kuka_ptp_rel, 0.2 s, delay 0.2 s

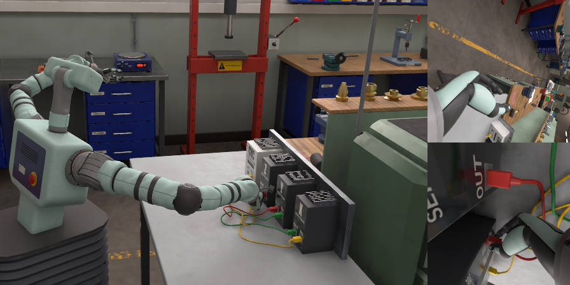R joints 56 78 -51 78 -78 35 -36, 677 -409 44, 91 42 -2, -4 3 -100, 3, tips 11 28 103, 13 49 105, 5 38 52. L joints 39 100 -6 85 140 -55 142, 596 447 341, 74 -65 17, -39 -20 90, 13, tips 13 -21 104, 13 -58 105, 5 -36 62. Torso joints 174. Base. Camera -621 -1565 914, 62 69 -36, 75 -66 4

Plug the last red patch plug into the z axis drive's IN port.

R: PTP_REL {A1 -0.06, A2 0.10, A3 0.03, A4 0.13, A5 0.05, A6 -0.06, A7 0.03}
R: GRIP(7.0)
R: SET_thumb({thumb_x 0.1, thumb_y -2.5, thumb_z 0.4})
R: SET_index({index_x 0.1, index_y 2.2, index_z 0.2})
L: PTP_REL {A1 -0.26, A2 0.14, A3 0.19, A4 0.08, A5 0.12, A6 0.10, A7 -0.06}
L: GRIP(13.1)
